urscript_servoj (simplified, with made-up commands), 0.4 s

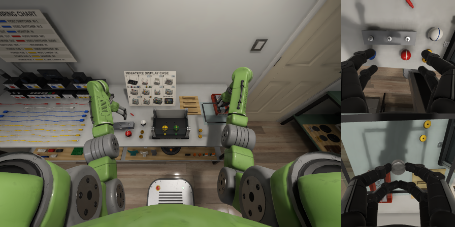R joints 17 12 65 34 56 -142 -51, 567 -346 223, 0 0 -100, 0 100 0, 20, tips 18 -17 145, 18 19 146, -18 5 141, -18 -4 141. L joints 20 0 74 30 132 131 -154, 529 359 178, 0 0 -100, 6 -100 0, 87, tips 18 51 146, 18 -52 147, -18 -51 147, -18 51 147. Torso joints 786. Base. Head 0 55. Camera 106 0 821, 57 0 -82, 0 -100 0
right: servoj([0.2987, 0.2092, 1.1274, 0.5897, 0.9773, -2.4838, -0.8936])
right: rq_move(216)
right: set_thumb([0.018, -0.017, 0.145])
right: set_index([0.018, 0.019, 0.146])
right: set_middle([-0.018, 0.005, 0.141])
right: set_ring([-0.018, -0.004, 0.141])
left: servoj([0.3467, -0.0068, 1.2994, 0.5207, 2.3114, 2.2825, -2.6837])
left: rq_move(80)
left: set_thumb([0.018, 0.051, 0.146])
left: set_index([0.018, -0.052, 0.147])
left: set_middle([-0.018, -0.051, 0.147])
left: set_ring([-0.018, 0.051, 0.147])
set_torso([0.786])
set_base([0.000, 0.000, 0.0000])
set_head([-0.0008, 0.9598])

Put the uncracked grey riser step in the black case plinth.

right: servoj([0.2985, 0.2098, 1.1310, 0.5864, 0.9798, -2.4878, -0.8904])
right: rq_move(245)
right: set_thumb([0.018, 0.017, 0.124])
right: set_index([0.019, -0.031, 0.109])
right: set_middle([-0.018, -0.028, 0.116])
right: set_ring([-0.018, 0.028, 0.116])
left: servoj([0.3470, 0.0019, 1.1087, 0.5826, 2.4329, 2.0850, -2.5633])
left: set_thumb([0.018, 0.051, 0.147])
left: set_ring([-0.018, 0.050, 0.146])
set_base([0.000, 0.000, 0.0003])
set_head([-0.0028, 0.9596])
